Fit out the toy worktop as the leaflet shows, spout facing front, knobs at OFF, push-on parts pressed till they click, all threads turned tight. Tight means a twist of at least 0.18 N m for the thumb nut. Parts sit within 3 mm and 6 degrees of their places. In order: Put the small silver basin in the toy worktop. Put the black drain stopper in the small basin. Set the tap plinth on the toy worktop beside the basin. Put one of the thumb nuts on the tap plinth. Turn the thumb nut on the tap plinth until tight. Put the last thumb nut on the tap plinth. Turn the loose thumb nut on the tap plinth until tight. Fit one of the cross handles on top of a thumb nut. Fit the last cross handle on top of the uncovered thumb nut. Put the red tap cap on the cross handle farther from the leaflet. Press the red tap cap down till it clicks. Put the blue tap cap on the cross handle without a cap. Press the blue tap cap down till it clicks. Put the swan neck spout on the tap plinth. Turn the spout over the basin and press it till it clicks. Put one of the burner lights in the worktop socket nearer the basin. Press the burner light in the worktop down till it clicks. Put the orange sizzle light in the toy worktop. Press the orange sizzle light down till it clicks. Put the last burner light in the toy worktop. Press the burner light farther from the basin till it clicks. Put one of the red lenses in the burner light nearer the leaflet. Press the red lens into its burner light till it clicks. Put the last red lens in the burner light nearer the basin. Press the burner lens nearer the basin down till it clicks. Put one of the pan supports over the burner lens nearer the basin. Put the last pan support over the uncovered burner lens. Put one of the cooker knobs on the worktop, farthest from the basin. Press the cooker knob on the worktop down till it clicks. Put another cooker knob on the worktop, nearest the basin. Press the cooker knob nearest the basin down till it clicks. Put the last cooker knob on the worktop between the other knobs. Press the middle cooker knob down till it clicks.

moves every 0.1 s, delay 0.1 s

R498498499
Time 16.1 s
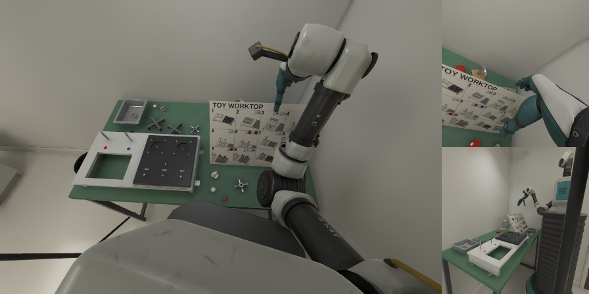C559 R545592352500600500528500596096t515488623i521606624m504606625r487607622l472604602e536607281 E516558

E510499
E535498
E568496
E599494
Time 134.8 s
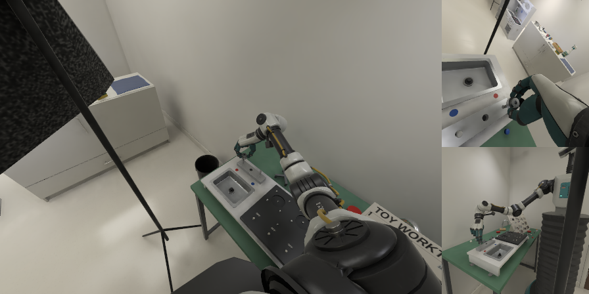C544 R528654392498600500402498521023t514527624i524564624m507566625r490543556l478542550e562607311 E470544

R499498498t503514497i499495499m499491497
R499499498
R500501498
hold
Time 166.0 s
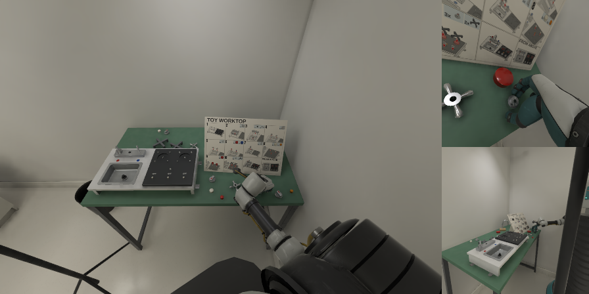C544 R546688363500600500567500574037t515521624i524572625m506573625r490540566l479539559e555633268 E470544

Rt500504500i500496500m500496500
Rt500504500i500496500m500496500
Ri500496500m500496500
Rt500504500i500496500m500496500
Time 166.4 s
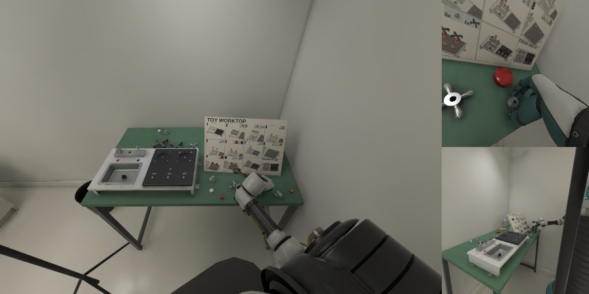C544 R546688363500600500567500574028t515526624i524568625m506568625r490540566l479539559e555633268 E470544

Rt500499500i500495500m500496500
Ri500501500m500496500
Rt500505499i500499500m500499500
Rt501512497i499498499m500499499r500500497l500500498
Rt501515496i499494498m500497498
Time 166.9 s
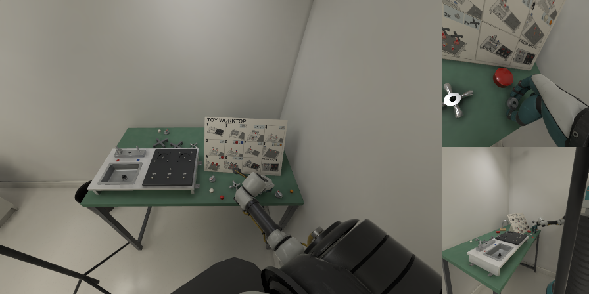C544 R546688363500600500567500574026t515525624i524567626m506566625r490540566l479539559e555633268 E470544

R499497499t501510498i499495499m500497499r500500497l501500497
R499493499i499494499m500495499r500500497
R498486501500496500500r500500497l501501498
R495478505500487500500t501509498i499493498m500495498r500500497l500500498
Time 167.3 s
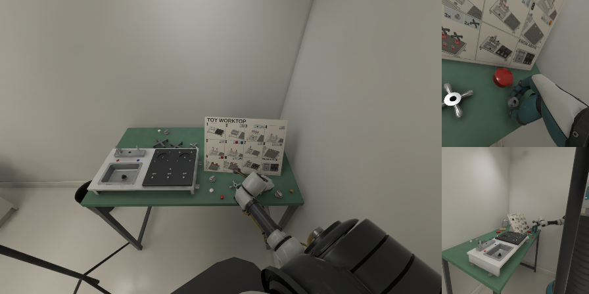C544 R546687363500600500567500574025t515527624i523567626m506566625r490540562l479539556e556633268 E470544

R492474509500478500500t501510497r500500497l500500498
R489473512500470500500t501511497l500500498
R488473514500466500500r500501497l500501498
R486473515500464500500t501512497l500501498
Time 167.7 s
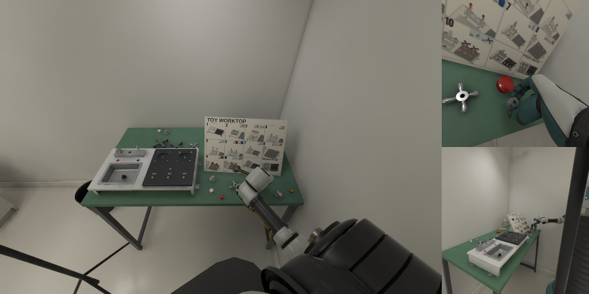C544 R543677367500600500541500591024t515527624i523566625m506566625r491540559l479540554e564630269 E470544

R486474515500465500500t501514497i500493498m500495498l500501498
R485475516500465500500r499501498
R485474516500465500500l500501499
R486475516500465500500r499501499
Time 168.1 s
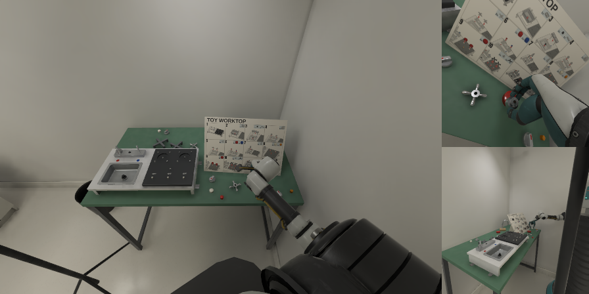C544 R538668373500600500495500600024t515528624i524566625m507566625r490542557l478541552e574623276 E470544

R486475516500465500500
R486475517500465500500
R486474517500465501500
R486474516500465501500
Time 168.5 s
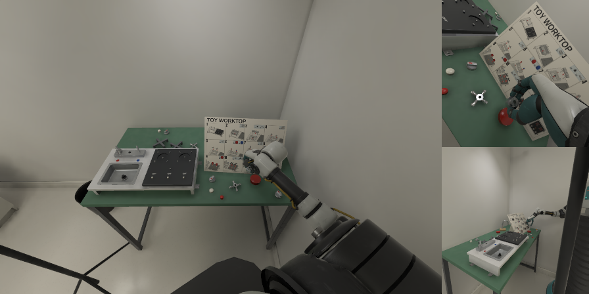C544 R533659379501600500451500587024t515528624i524566625m507566625r490542556l478542551e579615288 E470544

R486475516500465501500
R485475516500465500500
R486477514500468500500
R489481510500475500500
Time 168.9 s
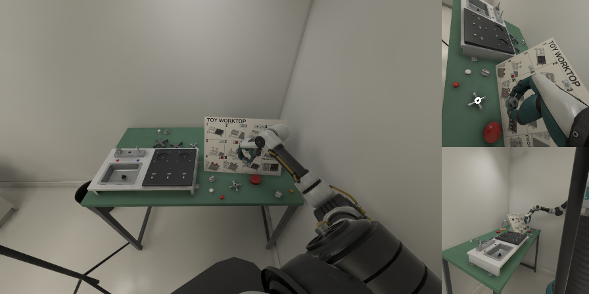C544 R528650386500600500417500556024t515528624i524566625m507566625r490542556l478542551e573610301 E470544

R493488505500484501500
hold
R499497499
hold
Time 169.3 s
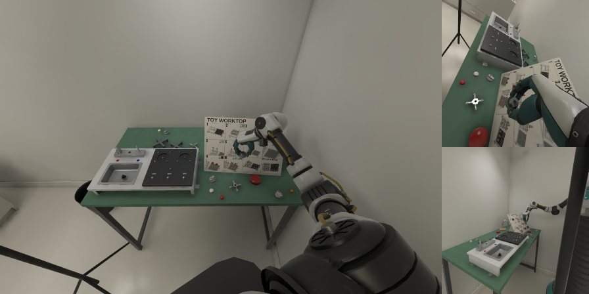C544 R526646388499600500408500538024t515528624i524566625m507566625r490542556l478542551e570609305 E470544

hold
hold
B503499506
B509497517
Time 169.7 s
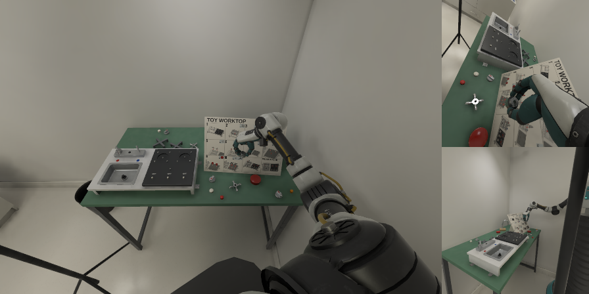C544 R526646388499600500408499539024t515528624i524566625m507566625r490542556l478542551e569609306 E470544

B516496531
Rt503514496i498493498m499494498r500501500 B522494543
B528493553
B532492562
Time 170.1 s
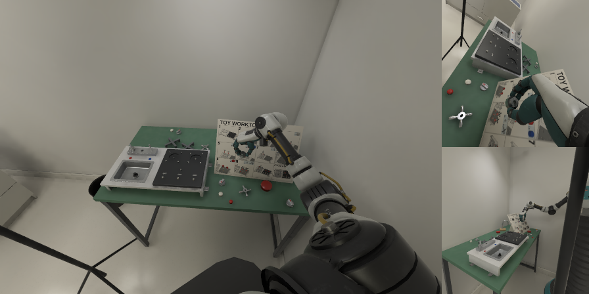C544 R525646389499600500408499539024t516528624i524567625m506566625r490543556l478542551e568609306 E470544

R498499500500500499500 B536492570
R498498499t501513497i499492498 B539491575
B540491577
R499498499 B541491580
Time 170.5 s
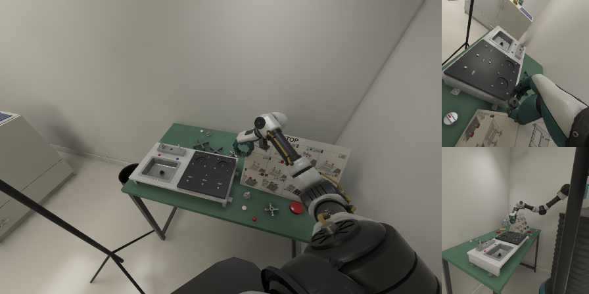C544 R525646388500600500408500539024t516528624i523567625m506566625r490543556l478542551e568609305 E470544

B540491579
B539491576
B536491570
Rt500513496 B532492562
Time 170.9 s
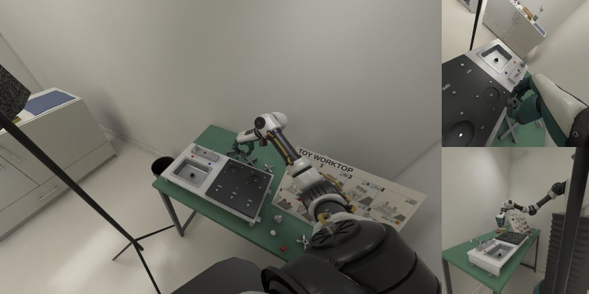C544 R525646388500600499408500539024t516528624i523567625m506566625r490543556l478542551e569609304 E470544

B528493554
B522495543
B516496532
B509497519
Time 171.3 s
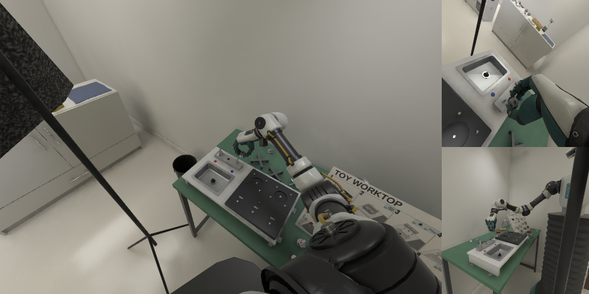C544 R526646387500600499408500539024t516528624i523567625m506566625r490543556l478542551e570609303 E470544

hold
hold
hold
hold
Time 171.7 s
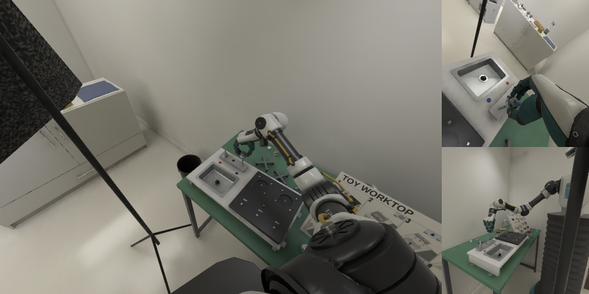C544 R526646388500600500408500539024t516528624i523567625m506566625r490543556l478542551e570609305 E470544

hold
hold
hold
Rt500513497
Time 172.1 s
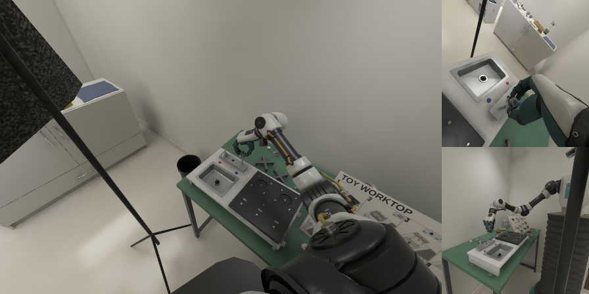C544 R526646388500600500408500539024t516528624i523567625m506566625r490543556l478542551e569609305 E470544

hold
hold
hold
R500508500500500501500
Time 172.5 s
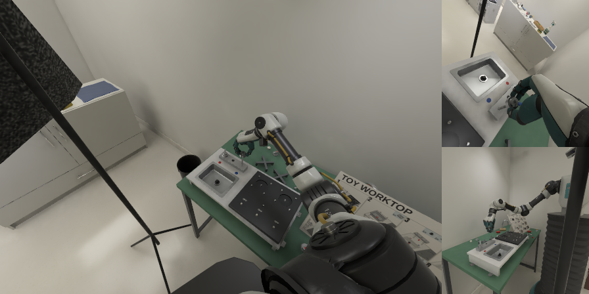C544 R526646388500600500408500539024t515528624i523566625m506566625r490543556l478542551e569609305 E470544

R501517501499500502500
R501519500
R500512499
R499506498
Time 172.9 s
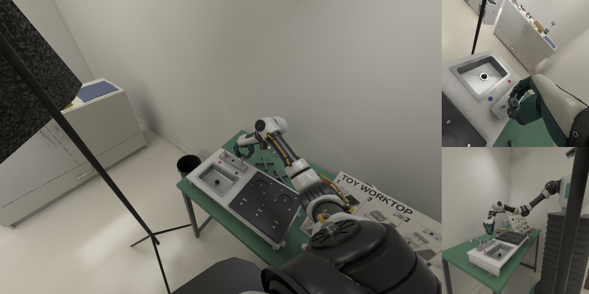C544 R526653388498600498408499539024t515528624i523566625m506566625r490543556l478542551e568610305 E470544

R499503498
R499503499
R500503499
hold
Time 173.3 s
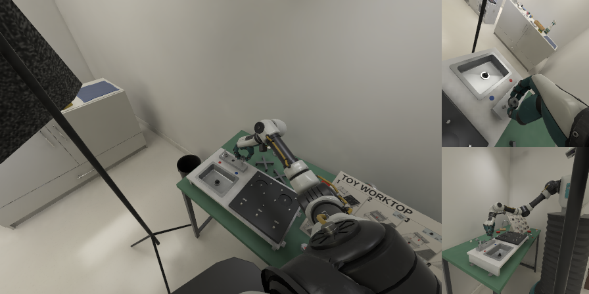C544 R526655388498600499408499539024t515528624i523566625m506566625r490543556l478542551e567611304 E470544

hold
hold
R499507499
R499515499
R499521499
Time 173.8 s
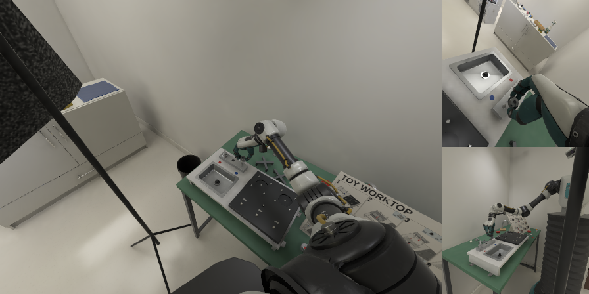C544 R526657389498600499408499539024t515528624i523566625m506566625r490543556l478542551e566612304 E470544

R500520499
R499515499
R499508498500503500500
R500502499500518500500
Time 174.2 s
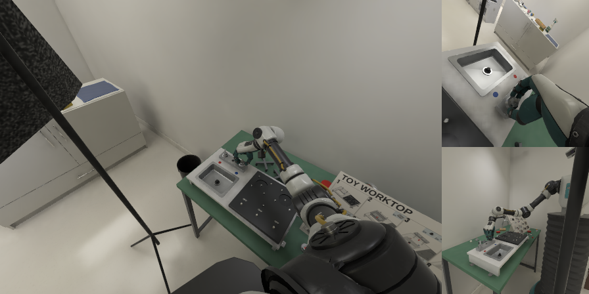C544 R526664389498600498408499539024t515527624i523566625m506566625r490543556l478542551e563613303 E470544

R500499499500534500500
R499499498500545499500
R499499499499549499500
R499499499499550500500
